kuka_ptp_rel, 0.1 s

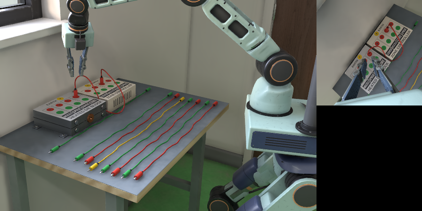R joints -13 45 -13 61 -13 65 68, 706 -17 179, 20 -33 -92, -85 -52 0, 21. Torso joints 288. Base. Camera 200 1249 640, 15 -90 -40, -98 -18 3

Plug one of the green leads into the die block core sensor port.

PTP_REL {A1 0.08, A2 0.08, A3 0.21, A4 -0.32, A5 0.42, A6 0.30, A7 0.17}
